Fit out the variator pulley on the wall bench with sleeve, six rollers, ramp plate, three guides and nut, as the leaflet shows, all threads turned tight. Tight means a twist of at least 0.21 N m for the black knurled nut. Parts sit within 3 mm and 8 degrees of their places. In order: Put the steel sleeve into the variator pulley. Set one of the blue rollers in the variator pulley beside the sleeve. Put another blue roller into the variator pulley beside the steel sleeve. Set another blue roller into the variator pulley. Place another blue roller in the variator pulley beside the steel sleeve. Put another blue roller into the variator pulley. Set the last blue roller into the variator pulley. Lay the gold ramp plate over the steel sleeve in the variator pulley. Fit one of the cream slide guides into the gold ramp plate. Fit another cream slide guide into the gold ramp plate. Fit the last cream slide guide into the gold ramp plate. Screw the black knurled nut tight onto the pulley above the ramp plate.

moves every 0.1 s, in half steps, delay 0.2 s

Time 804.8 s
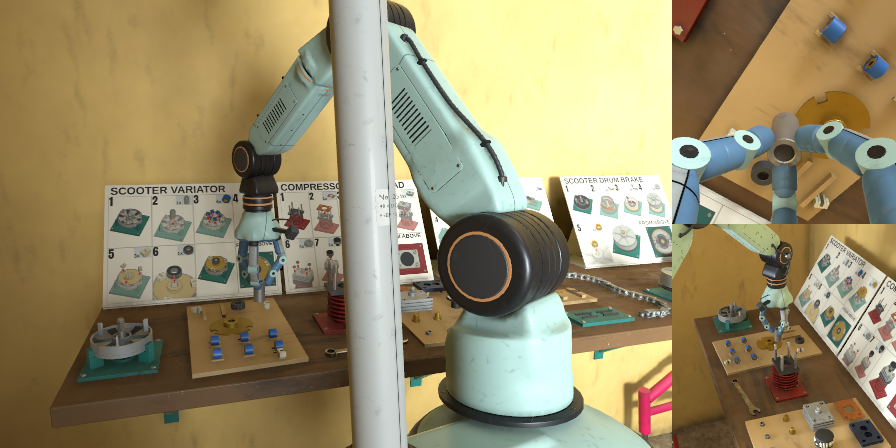C511 R460575484500600501410500457018t500484646i515508646m485509646e514465434

R418460439
R417466436500500500500
R415470435
R414474437500500500500
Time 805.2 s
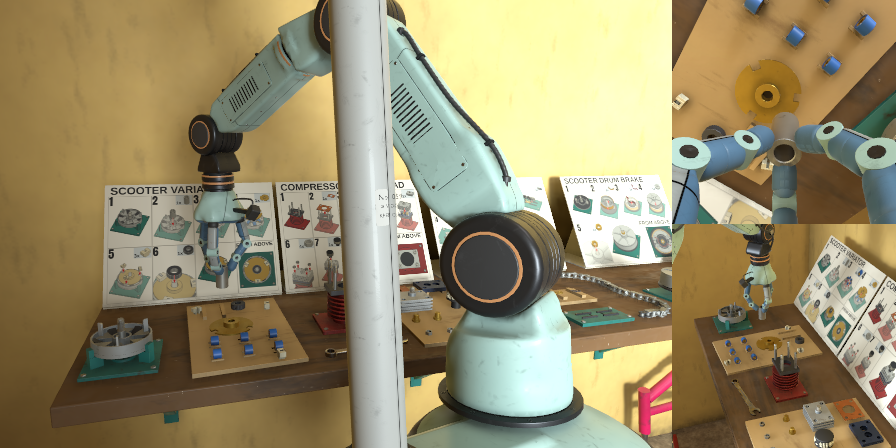C511 R442565470501600501410501457018t500484646i515508646m485509646e508465428

R413478436
R414486434500500500500
R412492433i488494494m512491493
R421510441
